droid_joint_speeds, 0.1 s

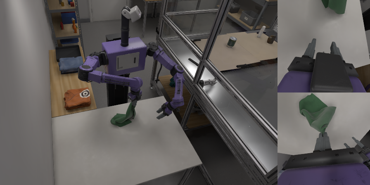R joints 111 32 74 102 77 99 -164, 475 -83 233, 0 0 -100, -35 94 0, 2. L joints 67 32 109 70 -44 -103 -52, 551 103 113, -26 -51 -82, -89 46 0, 52. Torso joints 757. Base. Camera 1357 -528 1329, -63 34 -70, 41 91 7

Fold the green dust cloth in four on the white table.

[-0.06, 0.16, -0.05, 0.15, -0.08, -0.08, 0.33, 1.00, 0.00, 0.00, 0.00, 0.00, 0.00, 0.00, 0.00, 0.45, 0.000, 0.000, 0.000, 0.00]
